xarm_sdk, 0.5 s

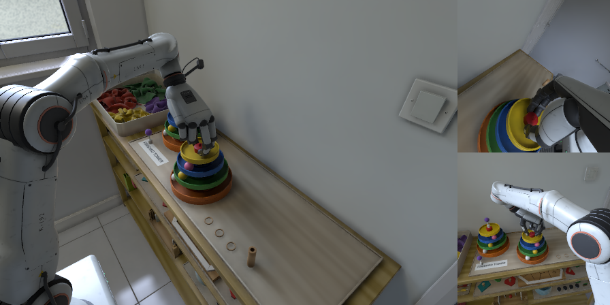R 571 180 167, 1 1 -100, 0 -100 -1, 28, tips 20 42 176, 33 90 178, 8 92 178, -14 61 79, -31 59 72. Base. Camera 215 -412 663, 50 62 -61, 79 -61 2
arm.set_servo_cartesian([570.8, 179.8, 167.5, -179.6, -0.8, 0.0])
arm.set_gripper_position(172)
arm.move_thumb(19.9, 41.9, 176.4)
arm.move_index(33.4, 89.9, 177.5)
arm.move_middle(8.2, 91.6, 177.7)
arm.move_ring(-14.1, 61.2, 79.2)
arm.move_little(-31.0, 59.1, 72.2)
base.move(0.0, 0.0, 0.0)

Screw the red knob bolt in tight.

arm.set_servo_cartesian([571.1, 180.0, 168.2, -179.7, -0.4, 0.4])
arm.set_gripper_position(184)
arm.move_thumb(19.8, 40.6, 176.3)
arm.move_index(33.4, 91.2, 177.6)
arm.move_middle(8.2, 93.0, 177.8)
arm.move_ring(-14.6, 60.8, 79.4)
arm.move_little(-30.2, 58.7, 72.9)
base.move(-0.1, 0.1, 0.0)
